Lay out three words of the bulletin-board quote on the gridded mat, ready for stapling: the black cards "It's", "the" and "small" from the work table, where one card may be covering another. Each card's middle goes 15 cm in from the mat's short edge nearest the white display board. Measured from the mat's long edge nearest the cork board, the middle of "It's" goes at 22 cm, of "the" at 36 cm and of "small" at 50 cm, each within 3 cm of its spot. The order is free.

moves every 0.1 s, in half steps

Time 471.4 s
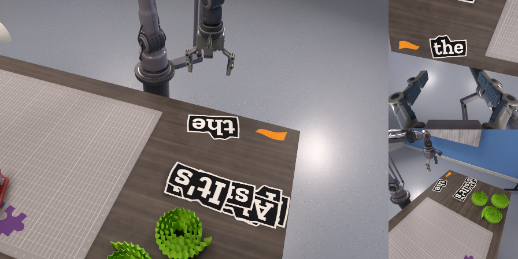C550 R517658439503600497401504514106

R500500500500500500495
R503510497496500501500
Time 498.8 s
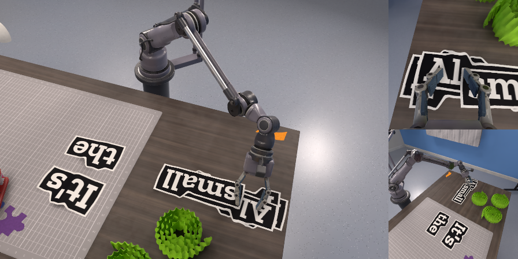C550 R547710355484579441403499526060

R481510503502500501521
R477512500
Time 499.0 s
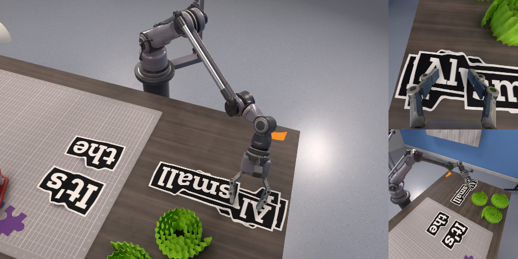C550 R545711355484579441403499525082

R479510501500500500521
R477512500
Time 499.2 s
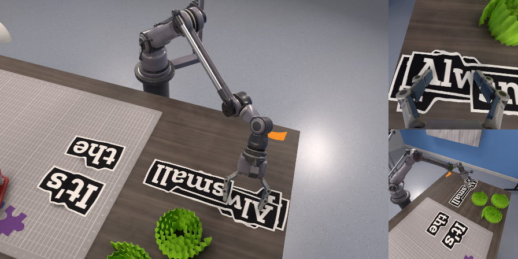C550 R543712355484579441403500525100

R482510499
R486506498
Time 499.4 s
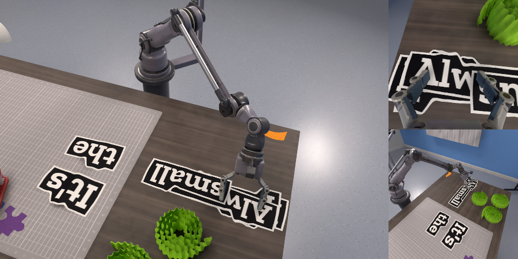C550 R541712355485579441403500525101

R490500499
R494490498
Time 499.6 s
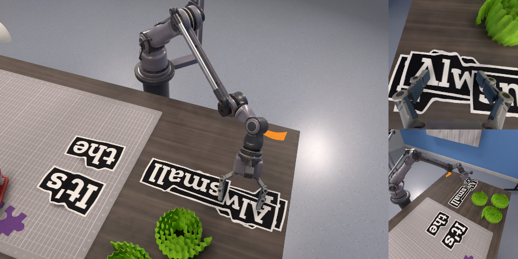C550 R540712355485579441403500525100

R485480502503502503497
R464474511504504501500
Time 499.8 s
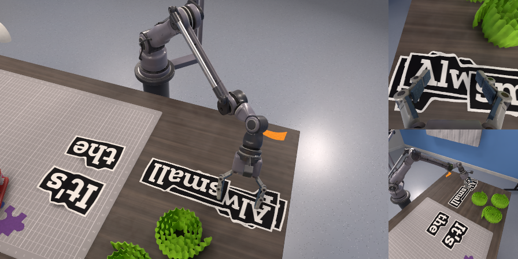C550 R538709355484580442404499526097

R439478521504506499496
R422484529502508499500
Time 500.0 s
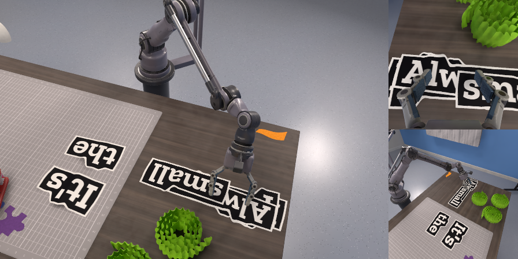C550 R531707358483581444404499529094

R413488531502510501500
R411492532502512501500
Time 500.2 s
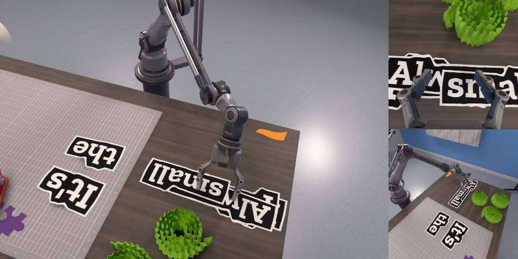C550 R521706361481581445405499532094

R413496533502512499500
R413498533504510499500
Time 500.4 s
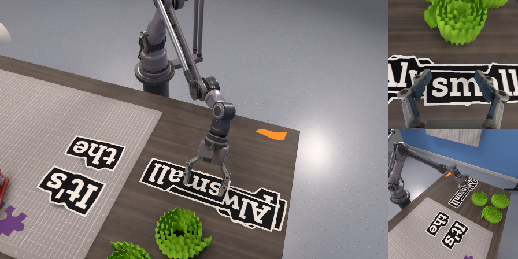C550 R511706364479582446407500536094

R413500533504510501497
R413502533502510501500
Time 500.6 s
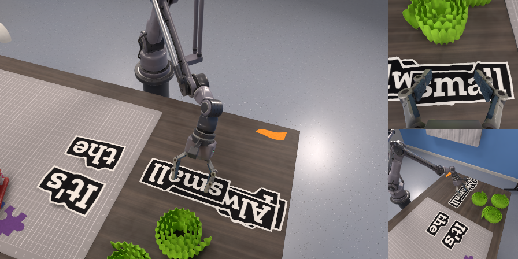C550 R502706368477582448408499539091

R424504529502508501500
R442506522
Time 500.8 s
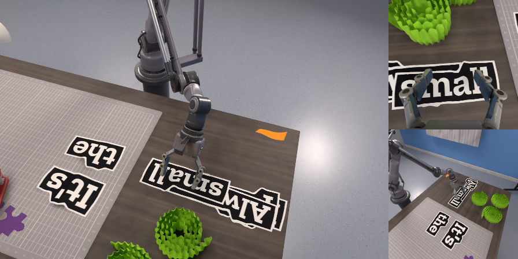C550 R494706371476583449409499542091

R465506514
hold
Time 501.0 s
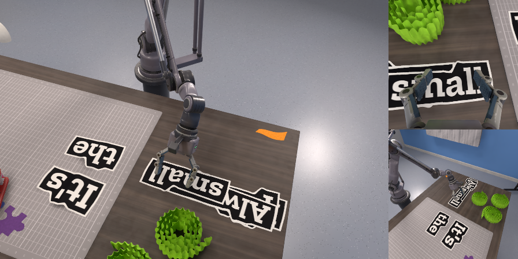C550 R491707372476583449409499542091

R498500501
hold
hold
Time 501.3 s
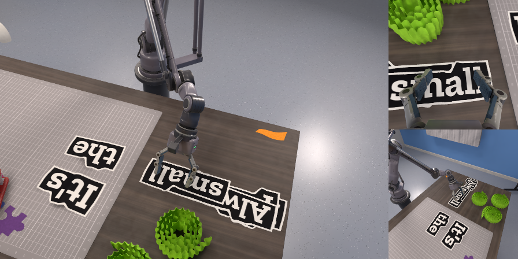C550 R491707372476583449409499542091

R505506503498502499500
R513516512498508499500
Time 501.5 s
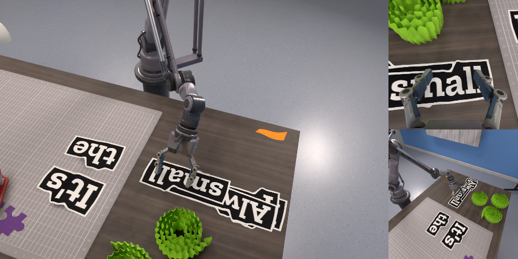C550 R491708373475582449410499543091

R515522514498510499500
R510522509498508499500
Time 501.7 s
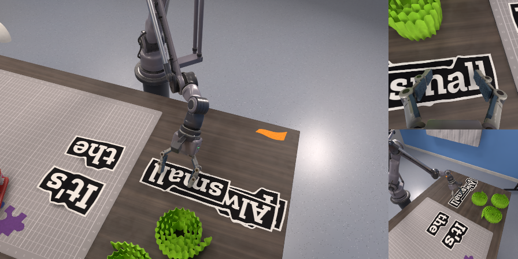C550 R493710374473582449411500546091

R504518501
R501510498
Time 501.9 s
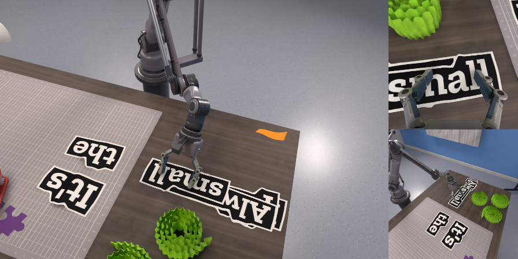C550 R493711374473582449412500547092

R500506500502500501490
R504504499502500501490
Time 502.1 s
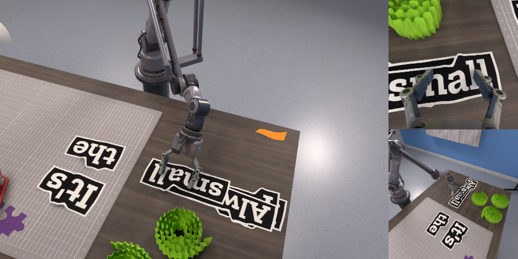C550 R494711374473582449412501547085

R509504498502500501490
R509506496502500501490
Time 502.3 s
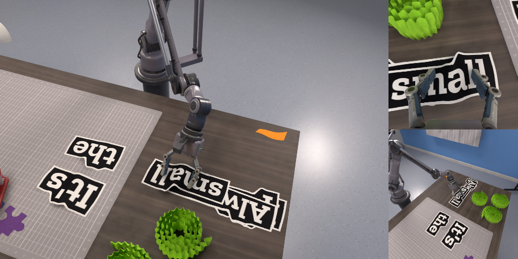C550 R495710374473582449412501547079

R512504495502500501490
R512506495502502501490
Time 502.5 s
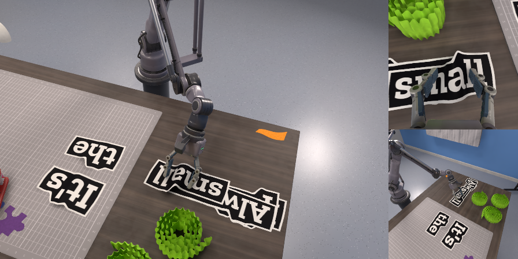C550 R496710374473582449412500547071

R514506493502500501490
R512508495502500501490
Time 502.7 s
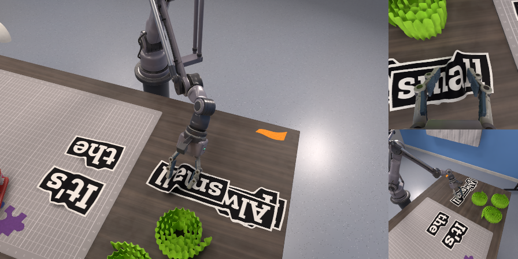C550 R497710373473582449412500547062

R512498493500500500490
R510488492500500500490
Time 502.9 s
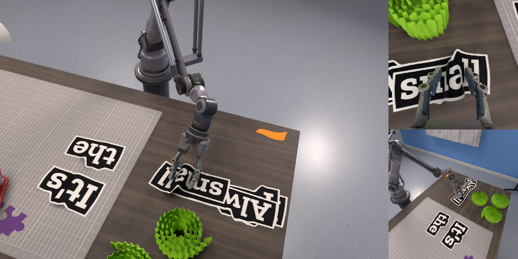C550 R498709373473582449412500548052

R509466490500500500490
R507440489
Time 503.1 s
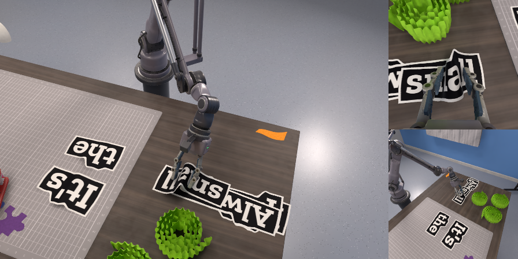C550 R499704371473582449412500548045

R503424490
R497416495
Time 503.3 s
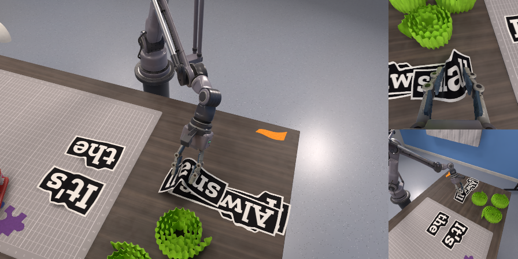C550 R500695371473582450412500548045

R493414502
R490414506
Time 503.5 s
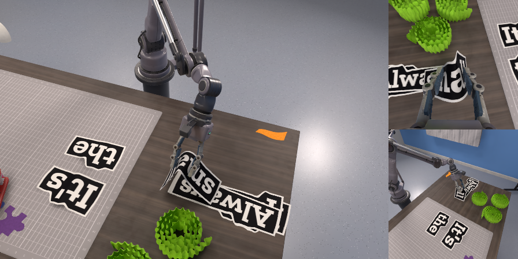C550 R499686371473582450412500548045

R485412510
R480412513
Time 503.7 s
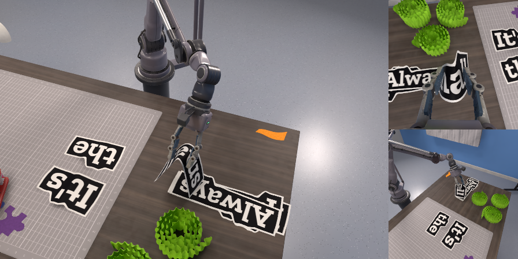C550 R497676372473582450412500548045

R482434512
R490468508
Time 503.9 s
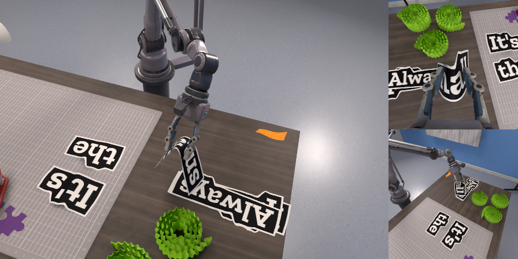C550 R495670374473582450412500548045

hold
R498500499
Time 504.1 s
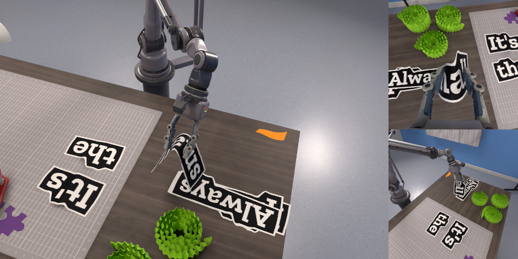C550 R495670374473582449412500548045

hold
hold
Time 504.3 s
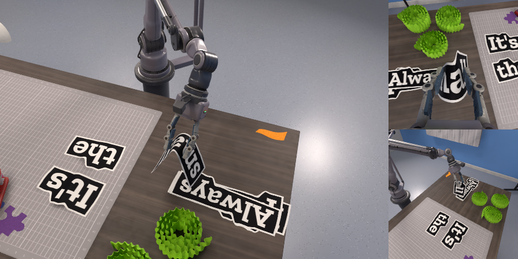C550 R495670374473582449412500548045

hold
hold
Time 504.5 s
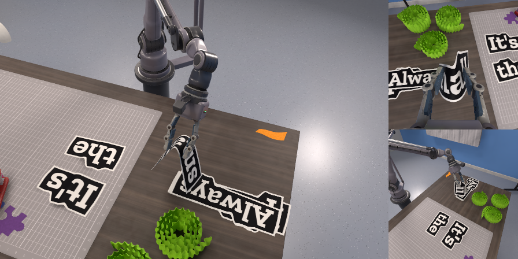C550 R495670374473582449412500548045

hold
hold
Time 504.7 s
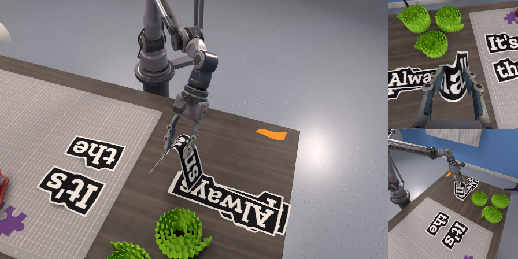C550 R495670374473582449412500548045

hold
hold
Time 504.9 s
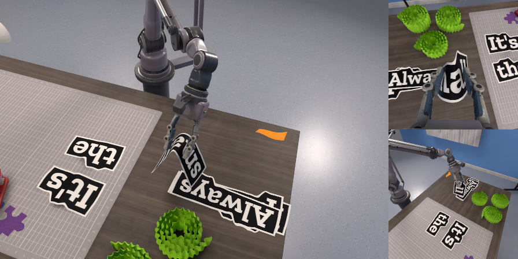C550 R495670374473582449412500548045

hold
hold
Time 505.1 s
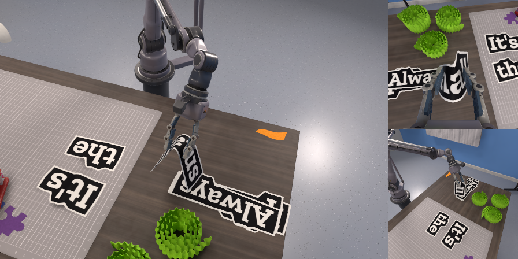C550 R495670374473582449412500548045

hold
hold
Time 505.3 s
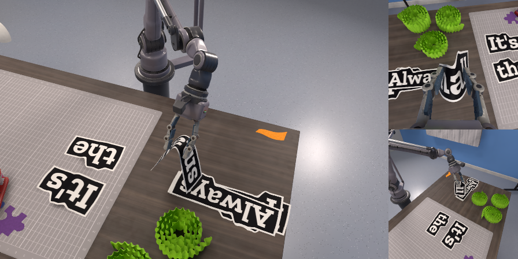C550 R495670374473582449412500548045

hold
hold
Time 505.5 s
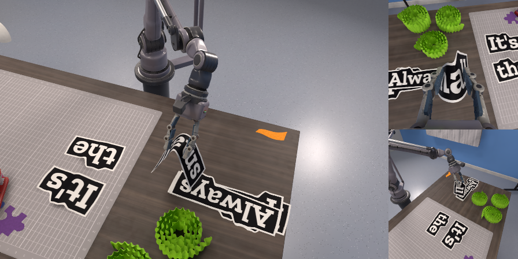C550 R495670374473582449412500548045

hold
hold
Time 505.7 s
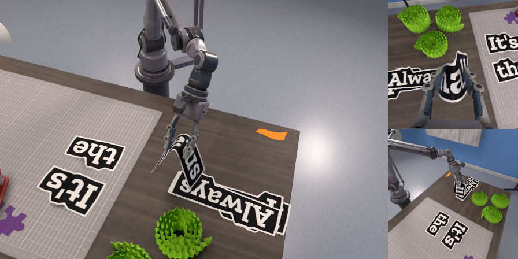C550 R495670374473582449412500548045

hold
hold
